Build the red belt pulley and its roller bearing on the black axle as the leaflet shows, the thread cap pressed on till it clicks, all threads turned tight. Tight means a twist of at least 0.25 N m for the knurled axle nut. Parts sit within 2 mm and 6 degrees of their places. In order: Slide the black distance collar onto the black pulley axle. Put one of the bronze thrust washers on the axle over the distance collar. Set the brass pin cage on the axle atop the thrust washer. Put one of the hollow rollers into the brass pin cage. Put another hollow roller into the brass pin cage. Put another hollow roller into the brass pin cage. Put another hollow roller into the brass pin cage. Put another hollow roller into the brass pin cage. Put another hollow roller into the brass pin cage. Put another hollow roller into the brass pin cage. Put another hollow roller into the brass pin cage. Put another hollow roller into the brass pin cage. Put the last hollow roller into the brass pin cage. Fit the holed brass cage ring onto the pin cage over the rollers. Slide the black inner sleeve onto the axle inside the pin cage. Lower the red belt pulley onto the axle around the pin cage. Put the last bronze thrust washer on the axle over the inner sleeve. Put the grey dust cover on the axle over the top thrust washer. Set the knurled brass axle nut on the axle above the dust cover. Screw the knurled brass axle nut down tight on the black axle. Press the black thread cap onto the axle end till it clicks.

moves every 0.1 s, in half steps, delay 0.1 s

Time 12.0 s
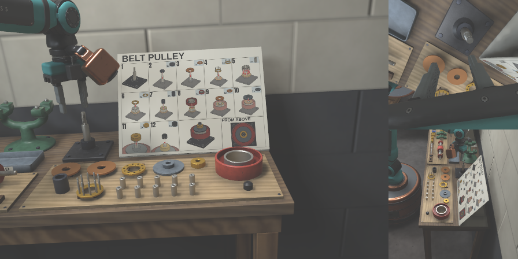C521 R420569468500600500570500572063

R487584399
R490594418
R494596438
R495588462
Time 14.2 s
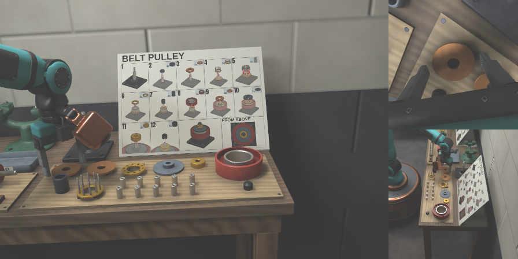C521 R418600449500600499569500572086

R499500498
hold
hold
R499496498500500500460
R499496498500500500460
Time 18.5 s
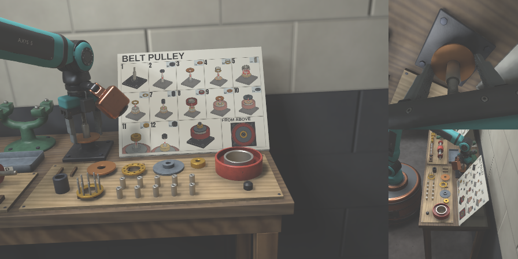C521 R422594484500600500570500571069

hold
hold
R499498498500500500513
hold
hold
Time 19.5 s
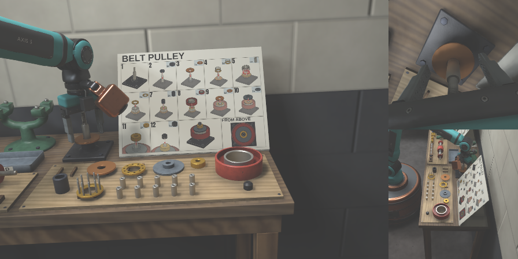C521 R422590484500600499570501571082

R499400498
R499396498
R504406482500502500500
R515424454500504500500
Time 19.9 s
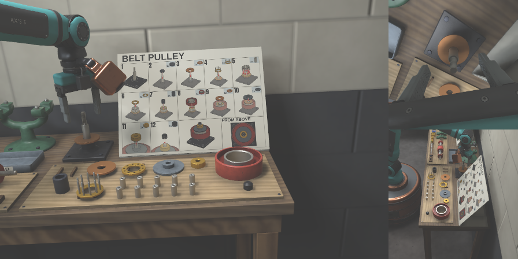C521 R422576484500600500570500571082

R526452418500508500500
R536476388500512500500
R539500373500514500482
R543520367500516500500
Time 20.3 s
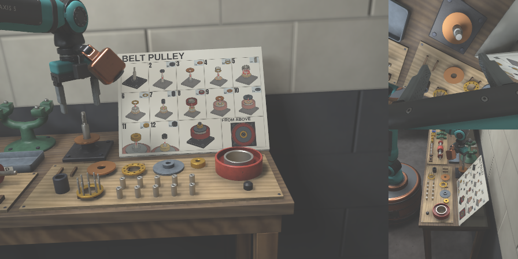C521 R426568472500600500574500568082

R543534367500514500500
R541542368499514498500
R541546368499514498500
R539548368499516498500
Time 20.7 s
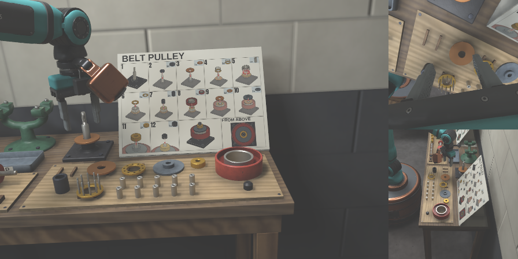C521 R433574450500600500579500561064

R540550370499516498500
R538552376499514498500
R534556394499512498500
R524556423
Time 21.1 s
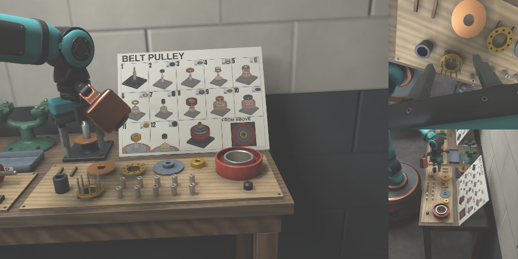C521 R439582430500600500584500554064

R514548453499506498500
hold
R502512490
hold
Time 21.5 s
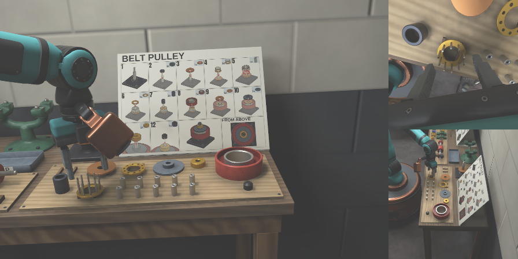C521 R441590422500600500586499552064

hold
hold
R497500499500512500500
R496502500500526500500
R495508498500536500500
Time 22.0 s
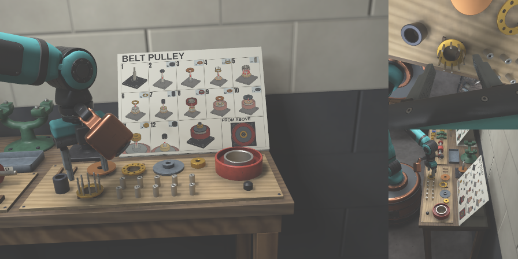C521 R441590422501600500587499549064

R495514498500534500500
R495524498500524500500
R497532499
R498536501
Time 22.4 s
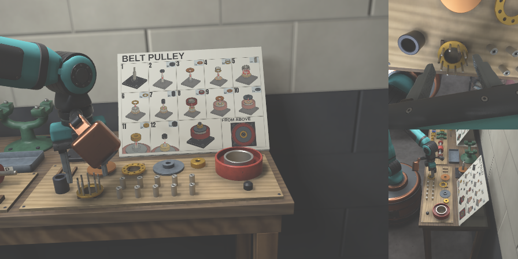C521 R441593422501600500594499533064

R500534500
R499524498
hold
hold
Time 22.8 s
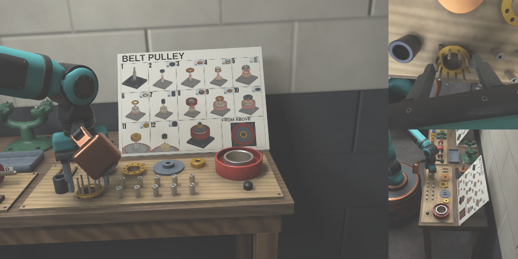C521 R441598422501600500595500532064

hold
hold
R499498498500500500460
R497498499500500500460
R497498499500500500460
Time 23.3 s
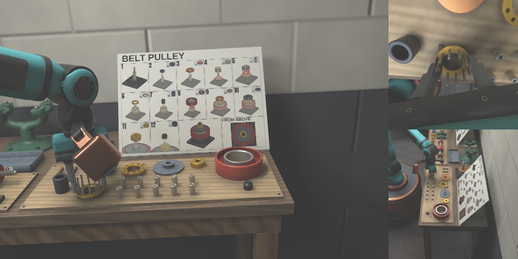C521 R441599422501600500595500532048

R499498498500500500490
R499484498500500500490
R499460498500500500490
R497434504
R495418512
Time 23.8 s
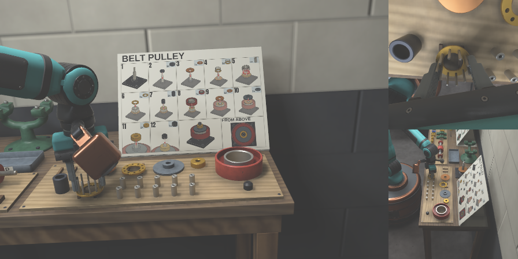C521 R441597422500600500595500532048

R489416532
R480420564
R472430590
R465438609
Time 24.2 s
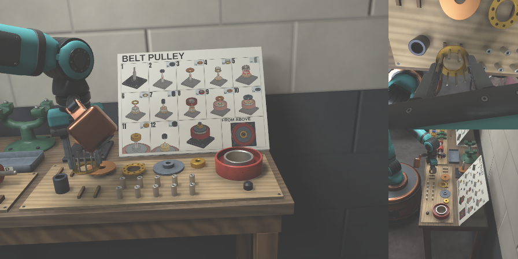C521 R439584426501600500595499532048

R463442617
R462442620
R460442621
R460444621
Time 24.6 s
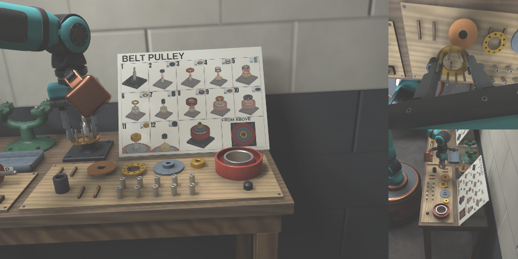C521 R434574445501600499595499532048

R461452623
R462464624
R461478623
R461490618501498502500
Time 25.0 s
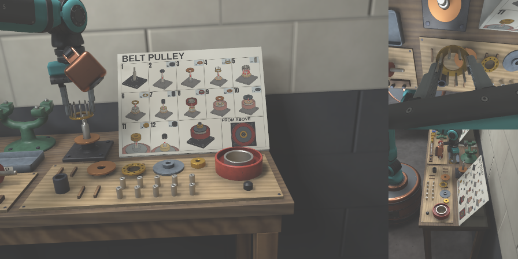C521 R427566467501600499595499532048

R468506597
R480526566
R488542535
R496552513
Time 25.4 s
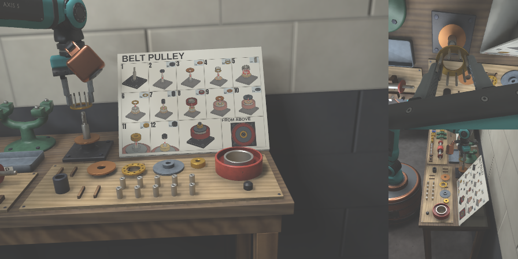C521 R423568483500600499594500533048

R499556503
R499560498
R501560497
R501560497
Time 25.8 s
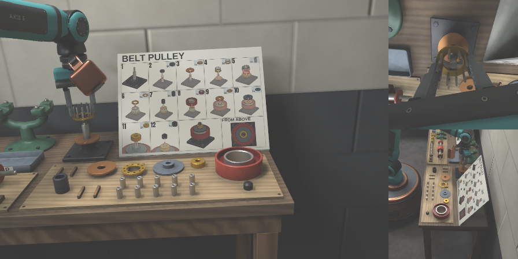C521 R422577484500600499594500533048

R501558497
R501554497
R498542496
R498524496
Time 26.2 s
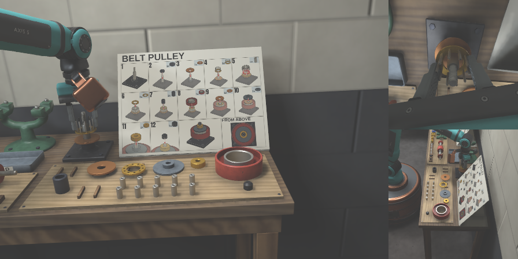C521 R422586484500600499594500533048

hold
hold
R501496497
hold
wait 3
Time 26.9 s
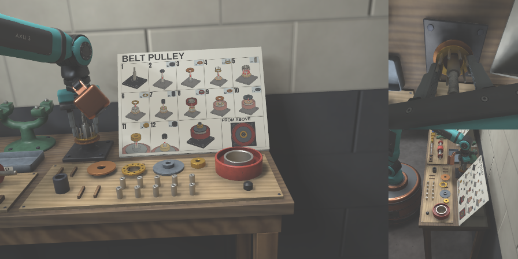C521 R422590484500600499594500533048

hold
R501500497
R501504497
hold
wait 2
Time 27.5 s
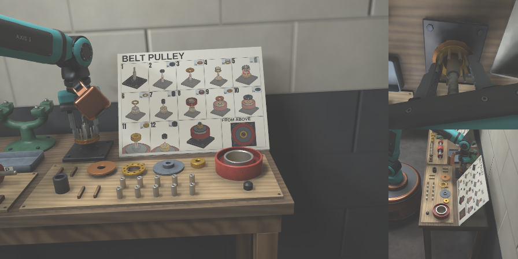C521 R422591484500600500594500533048

hold
R499498498500500500512
hold
hold
hold
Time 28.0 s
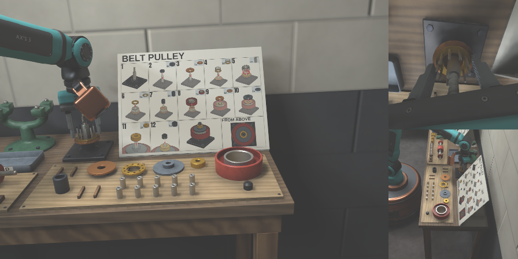C521 R422591484500600499594500533060

R501482497
R501458497
R501428497
R501408497
R502402495500502500500
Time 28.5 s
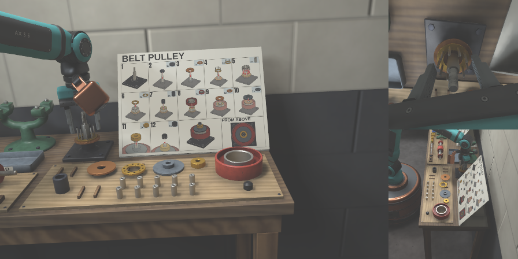C521 R422586484500600499594500533060

R507402487
R521420467500508500500
R543446434500514500500
R562476404501520502467
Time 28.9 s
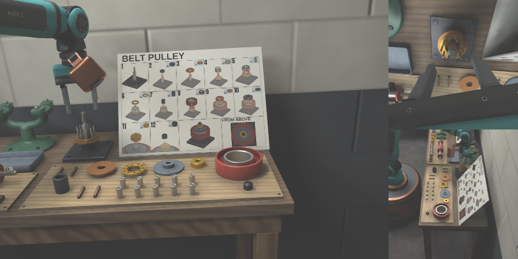C521 R423571483500600499595500532060

R572500385501522502500
R575518382500524500500
R574532380499526498500
R575540382499526498500
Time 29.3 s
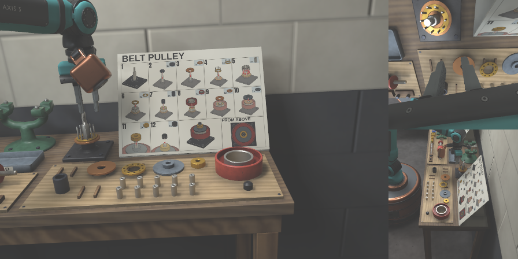C521 R434569466499600500598501521027

R575546382499526498500
R575546382500524500500
R575548382499526498500
R570552389499524498500
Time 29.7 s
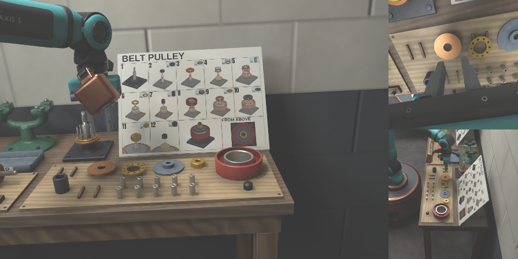C521 R447577445499600500600501505027

R563560399499522498500
R548566422499516498500
R530568449
R514556475499506498500
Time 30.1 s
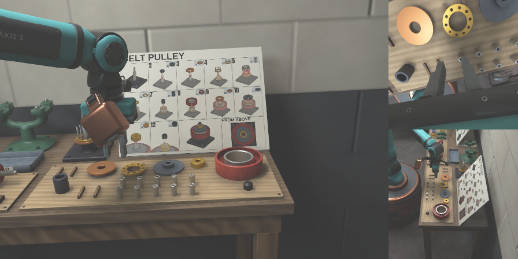C521 R456586431500600500600500494027

hold
R501514497
hold
hold
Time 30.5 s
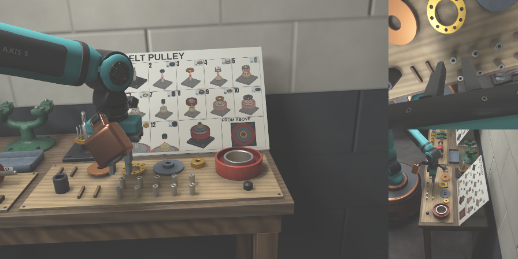C521 R458593428500600500600500491027

R499498498
R499498498
R499506498
R499516498
R498524501
R497524499
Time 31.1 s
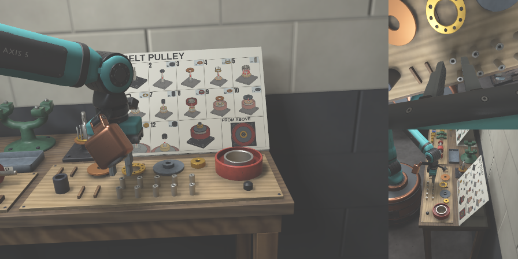C521 R458594428500600500600500491027

hold
hold
R499500498
hold
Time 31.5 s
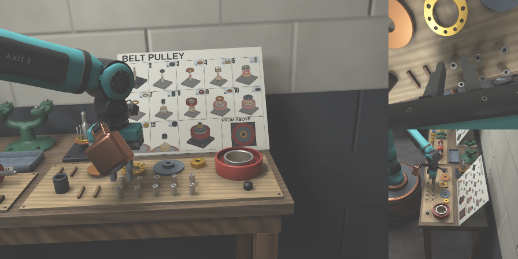C521 R458598428500600500600500491027

hold
R500498500500498500473
hold
hold
hold
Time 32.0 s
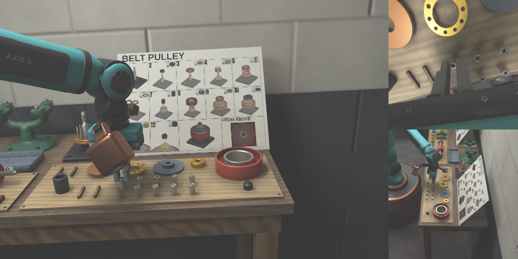C521 R458598428500600500600500492012

R499484498
R499460498
R496432502
R494412505
R483410524
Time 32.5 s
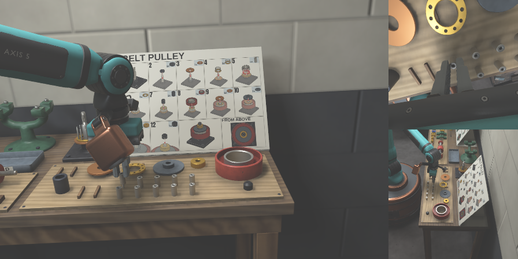C521 R458593428500600500600500492012

R468420552500502500500
R452434582
R440446604
R434452614
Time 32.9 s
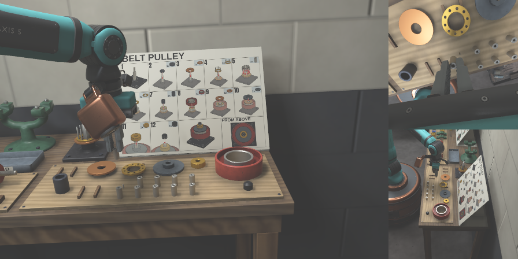C521 R454580434501600500600499491012

R431454617501500502500
R430456620
R430456620
R430458620
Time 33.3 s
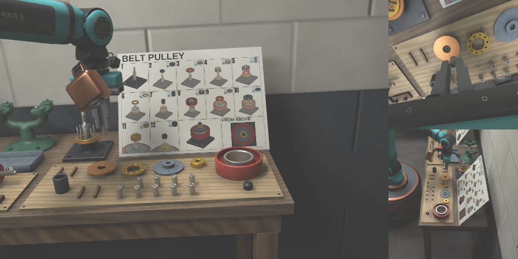C521 R443572456501600499600499491012

R430460618503502501500
R431466617
R431476617
R439490607
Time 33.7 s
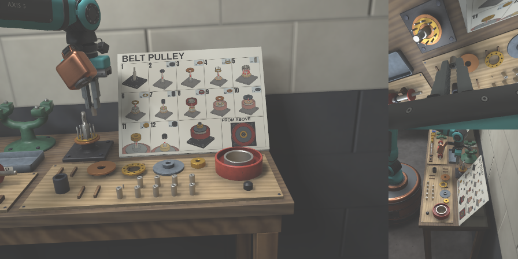C521 R433566473501600499599499490012

R453508584
R469514554
hold
R495504507
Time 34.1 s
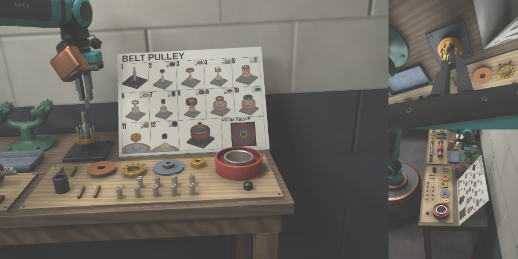C521 R425566489500600500599500490012

hold
hold
hold
R501520497
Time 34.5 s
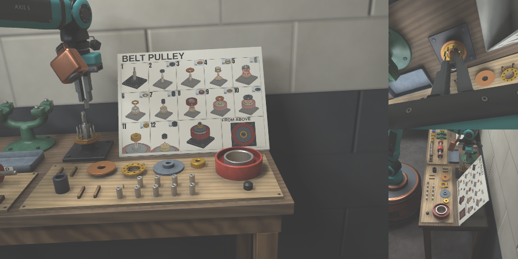C521 R424567490500600500599500490012

R501542497
R501560497
R501560497
R499546498
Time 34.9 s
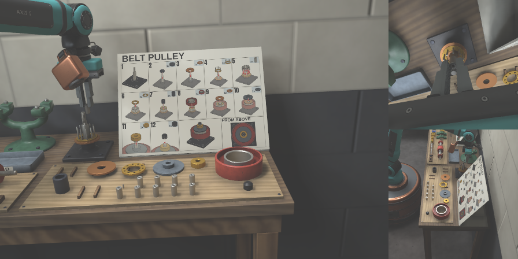C521 R424573490500600500599500490012

R498536496
R499532498
R501532497
R501524497
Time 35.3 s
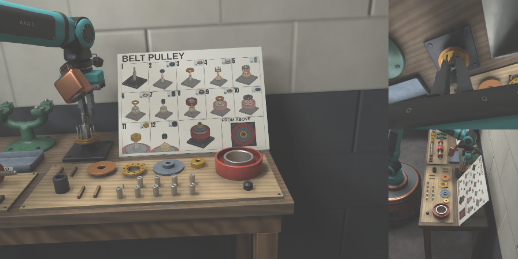C521 R424580490500600500599500490012

R501512497
hold
hold
hold
